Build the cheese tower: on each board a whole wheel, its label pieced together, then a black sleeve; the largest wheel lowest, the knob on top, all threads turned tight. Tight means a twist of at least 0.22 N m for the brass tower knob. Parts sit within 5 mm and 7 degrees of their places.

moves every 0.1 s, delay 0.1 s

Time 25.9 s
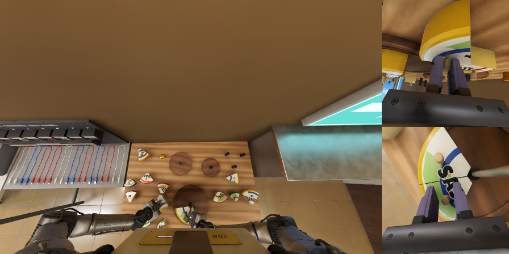C569 R503735192453587516532500595027e594655199 L454740210541587528443500582012e382638208 E500569

R506476489500501499537 L501467499
R520477481498503496500 L505451495500498500500
R536484476497505492500 L513444490500494500500e483483497
R555494480495508488500 L530458477500487500500e503503484
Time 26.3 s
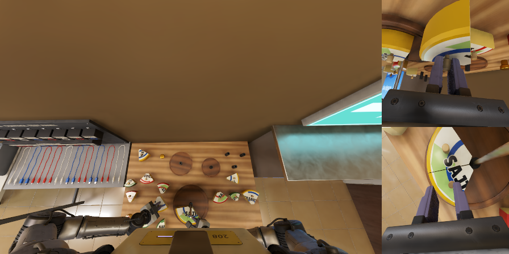C569 R511726184459590516536500593031e603651195 L456721209539587530440500580012e375631208 E500569

R566501491494511485500 L545478465500481499500e526525467
R571505509493511484500 L555490458501478499500e542534455
R567506524492511485500 L555494457501477500500e551533451
R561507538492510486500 L554496459500477500500e556528450
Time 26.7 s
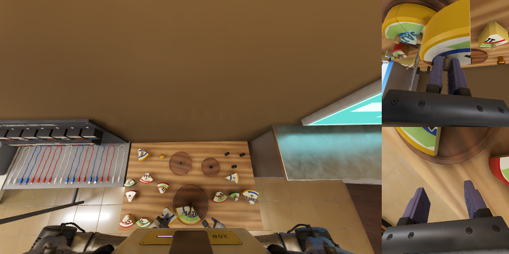C569 R539727187482598511551500586064e618642196 L476715192529586541419500558012e390643191 E500569

R558507541492510487500 L555497462500477500500e561523451
R558507543491510487500 L560497472500476500500e568519456
R557506542491510488500 L564498485500476500500e573515464
R557506544491510488500 L564499505499475500500e575512476
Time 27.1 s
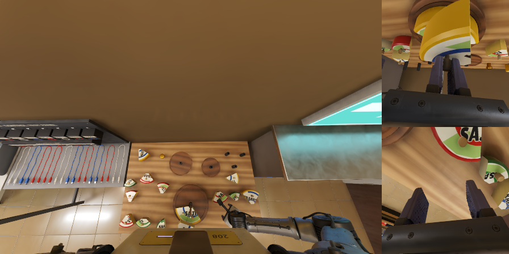C569 R564730205501600499563500578064e628633208 L502714180513586549404500526012e418651172 E500569

R557506542490509488500 L559499522499475500500e572509488
R555506541489509489500 L547500540500476499500e560507501
R552505538490509490500 L533503549500478499500e548506510
R541504531492508492500 L517513543500482500500e534505514
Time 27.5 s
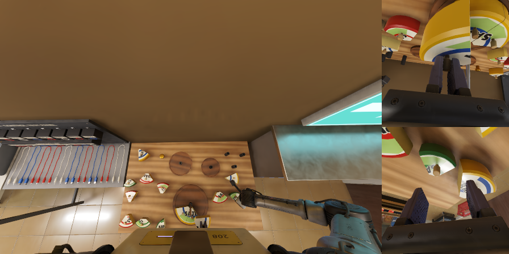C569 R588732222516597483573500568064e633626218 L522714195495587550400500490012e445655171 E500569

R529503522494505495500 L506523528500487500500
R514502510496503497500 L498528513500492500500
R505500503499501499500 L495527505500495500500
R500500500 L496517501
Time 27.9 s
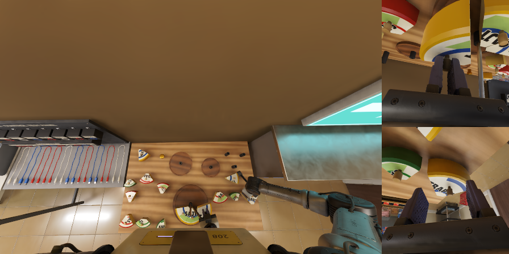C569 R596733228520595476577500564064e634624222 L523725203488587549403500476012e453656175 E500569

R500500499 L498506500500499500500
hold
hold
R510502490500500500467 L494507500500501500500
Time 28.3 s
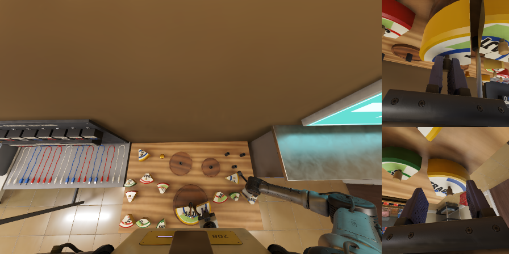C569 R596733228520595476576500565064e634624222 L523727203487587548403500475012e453656176 E500569

R519505480 L488515502500502500500
R521509478 L487515502500502500500
R515513483 L490511503
R510516489 L493509502
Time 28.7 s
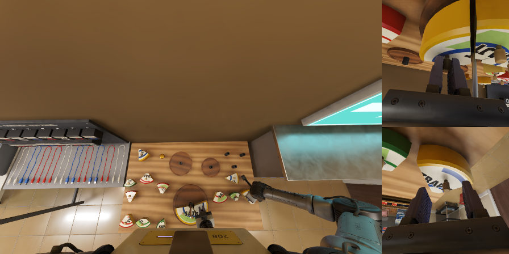C569 R604737220520595476576500564044e636623218 L518733204488587549403500477012e450657177 E500569

R506516493500499500460 L496508501500500500515
R503510497500499500465
L500501500
hold
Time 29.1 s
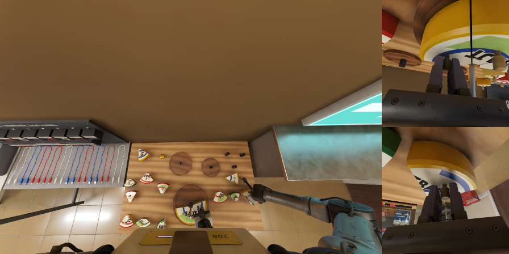C569 R605741218520595477576500565012e634626217 L517735204488587549403500477020e450657178 E500569

hold
hold
R500497500 L500498500
R500484500 L504487498
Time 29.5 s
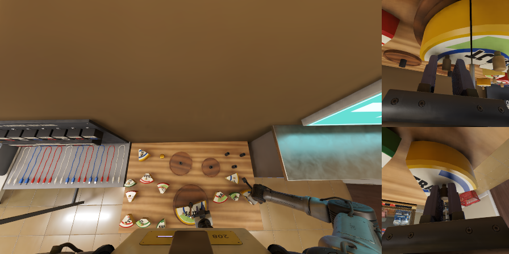C569 R605741218520595477576500565012e634625217 L517734204488586549403500477027e450657178 E500569

R499468501 L508477493499502500537e496498495
R495453502 L510476479498505499500e493497490
R485446503 L507483465496509499500e491495485
R464459507500498500500 L502492447494515499500e488493481
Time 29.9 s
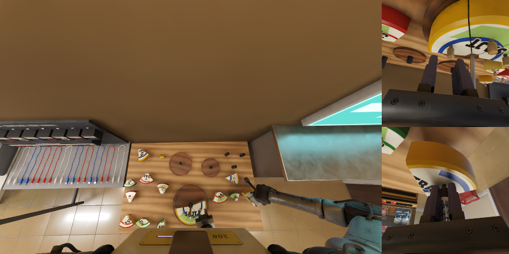C569 R602723219520595477576500565012e642614217 L520725196493588547401500484030e447655173 E500569

R444479512500496500500 L495498439493519500500e483493482
R431494515499495500500 L474501445492521501500e466494488
R431499515500495500500 L457501458491522501500e448494496
R432501516500495500500 L443501478491522501500e436494507
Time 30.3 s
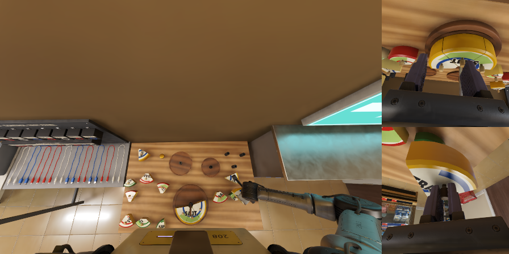C569 R577717225522595478571500570012e632626223 L511725173505593536401499515064e433653168 E500569

R432501515500495500500 L437501494491520501500e432493518
R433500516500495500500 L437501511492519502500e434491527
R433499516500495500500 L439501521493520503500e440489535
R433499515500495500500 L445501533493520504500e447488542
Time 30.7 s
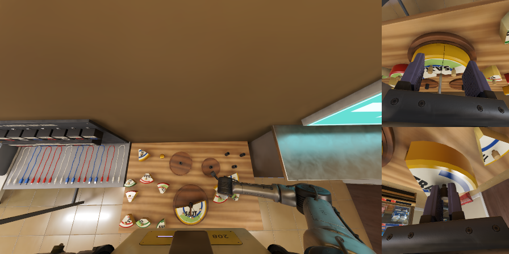C569 R551717230523595479567500575012e618639229 L488725174511597524408500540064e412650175 E500569

R433500516500496501500 L451502542493519504500e455488547
R434500515500496501500 L458502550493519505500
R434500514500495500500 L463502555494519505500
R433501504500495500500 L466502557494519505500
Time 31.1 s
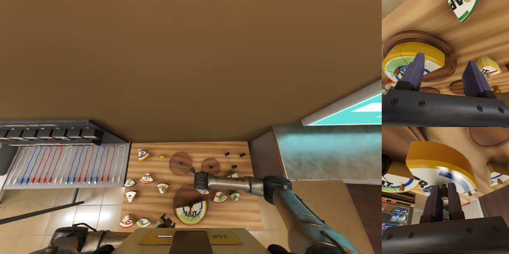C569 R523718237524595481561500579012e593650237 L468726193509599511424500565064e392645194 E500569

R437504494500495500500 L466502556495519506500e480485551
R451510483500496501500 L466501556495519507500
R468517477501497501500 L466501557495519507500
R487521476 L467502556496519506500
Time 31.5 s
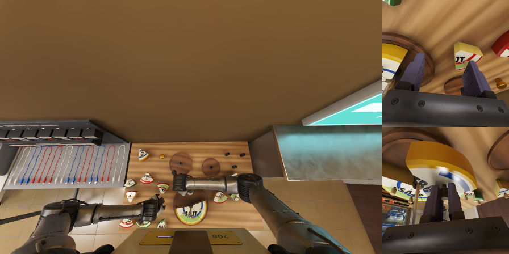C569 R498722232526595483556500583012e565656238 L451726220501600501448500585064e381637220 E500569

R499521480500499500500 L465502557497519507500
R503513489 L465501558497519508500
L466501558497519508500e497482537
L465501558498519508500
